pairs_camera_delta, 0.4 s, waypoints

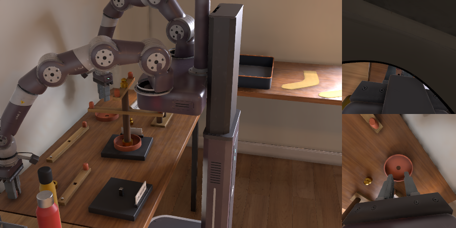R -315 -79 1918, 0 90 44, -68 -32 66, 30. L -537 270 1391, 0 90 43, 14 -43 89, 19. Base. Camera 856, -1 -90 -43

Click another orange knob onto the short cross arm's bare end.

R: position x=+0 y=+0 z=+0 | L: position x=+31 y=-28 z=-23 rotation rx=+0.0 ry=-0.4 rz=-0.3 grip=-19 | base forward=+0 left=+0 turn_left=+0.0
